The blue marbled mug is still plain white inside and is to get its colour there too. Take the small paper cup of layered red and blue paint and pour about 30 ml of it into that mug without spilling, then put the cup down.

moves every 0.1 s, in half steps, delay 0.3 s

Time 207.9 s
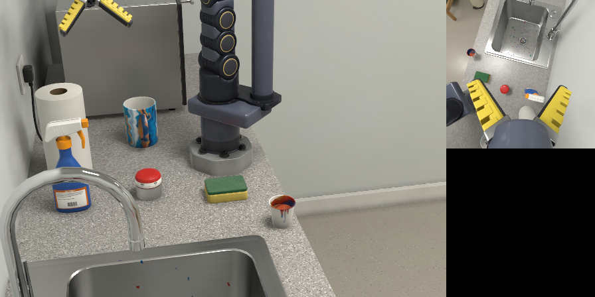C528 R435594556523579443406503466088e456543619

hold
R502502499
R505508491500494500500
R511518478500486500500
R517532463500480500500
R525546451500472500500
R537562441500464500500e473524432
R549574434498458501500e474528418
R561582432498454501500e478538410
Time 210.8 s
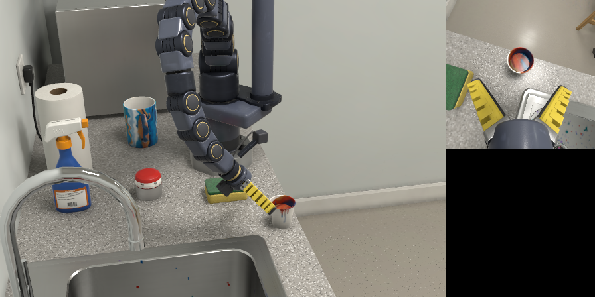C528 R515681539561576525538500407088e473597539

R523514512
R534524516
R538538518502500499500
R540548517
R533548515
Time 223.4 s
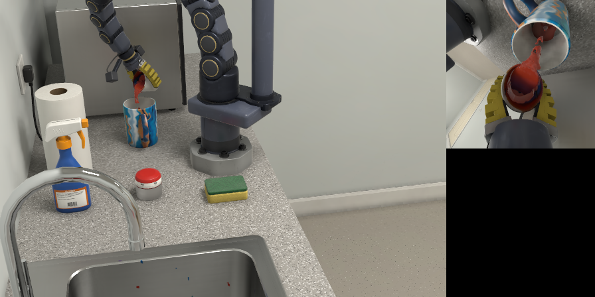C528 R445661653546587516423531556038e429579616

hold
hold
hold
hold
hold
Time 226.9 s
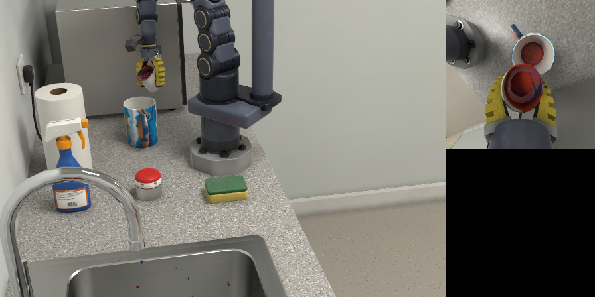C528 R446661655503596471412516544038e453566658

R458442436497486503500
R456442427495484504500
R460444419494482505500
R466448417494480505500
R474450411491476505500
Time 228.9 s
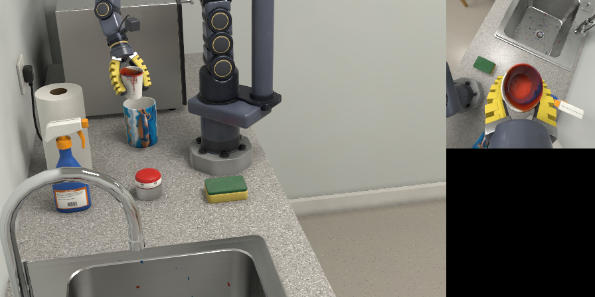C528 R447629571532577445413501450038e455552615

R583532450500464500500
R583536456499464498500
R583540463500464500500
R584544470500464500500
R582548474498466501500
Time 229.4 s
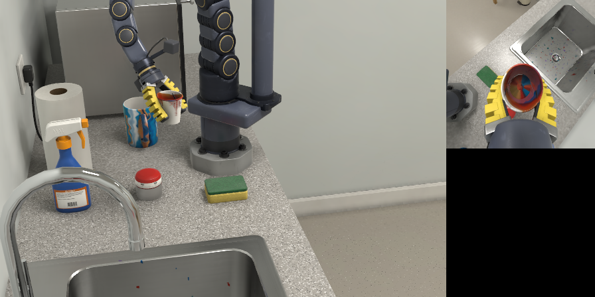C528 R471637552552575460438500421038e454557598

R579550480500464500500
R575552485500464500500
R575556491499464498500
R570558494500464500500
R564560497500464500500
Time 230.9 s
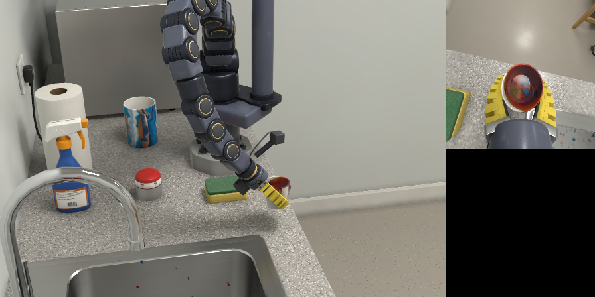C528 R525686545562575521532500405038e476600540

R504526502
R503520500
R500512500
hold
hold
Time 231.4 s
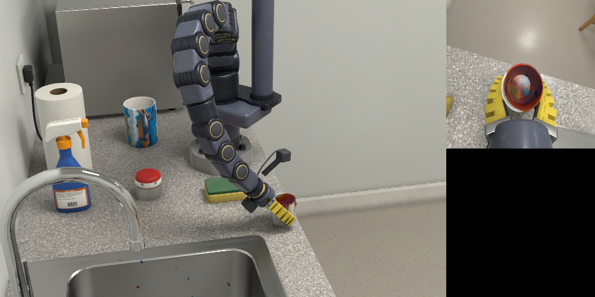C528 R527695545561576524537500407038e481611536

hold
R500500500500500500531
hold
hold
hold
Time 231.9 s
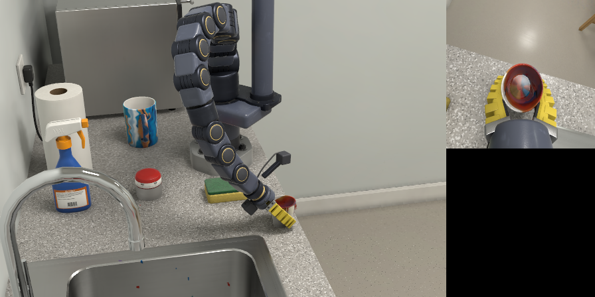C528 R527697545561576524537500407038e481612536

R497496497500500500517
R495488497
R488476494
R480458491
R473440489
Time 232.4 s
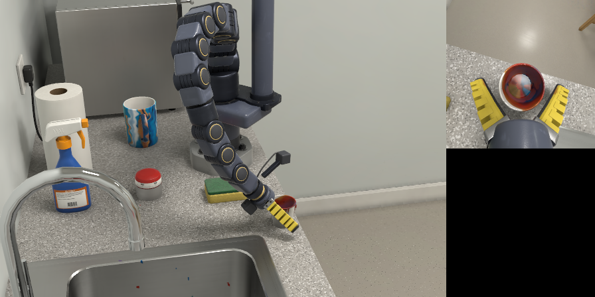C528 R527696545561576524537500407088e481612536

R470426488
R474426490
R479432494
R487448497
R496466498
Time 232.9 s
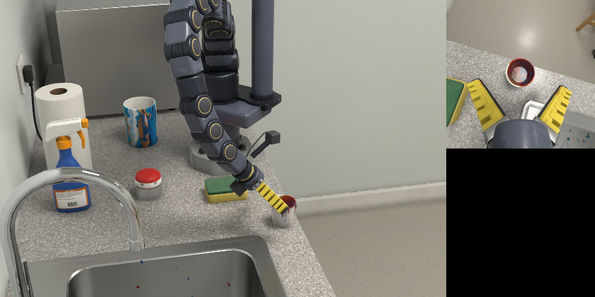C528 R521681542561576523537499407088e477599539

R499482498
hold
R500498500
hold
hold
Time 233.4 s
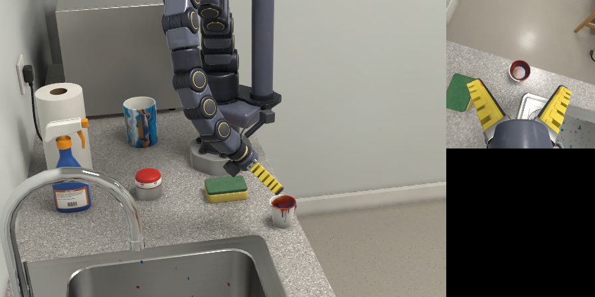C528 R518671542561576524537500407088e476587543

hold
hold
hold
hold
hold
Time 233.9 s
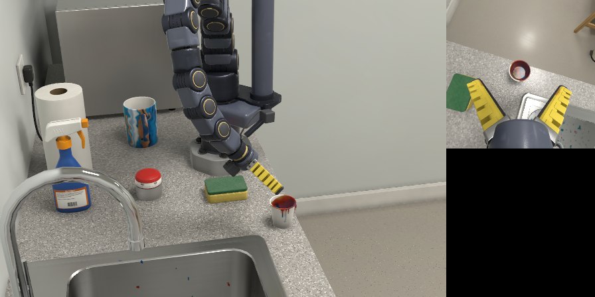C528 R518670542561576524537500407088e476587543

hold
hold
hold
hold
hold
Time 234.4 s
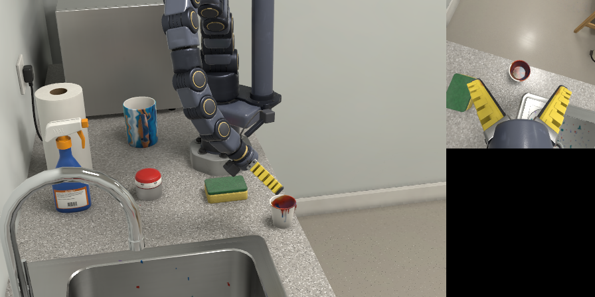C528 R518670542561576524537500407088e476587543

hold
hold
hold
hold
hold
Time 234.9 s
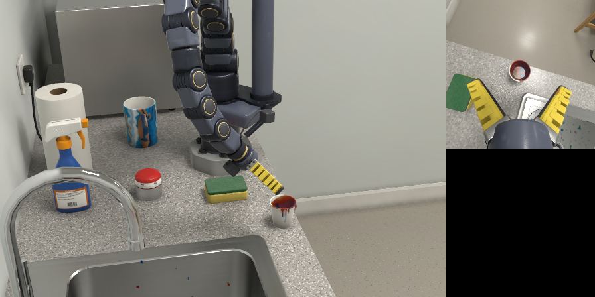C528 R518670542561576524537500407088e476587543

done
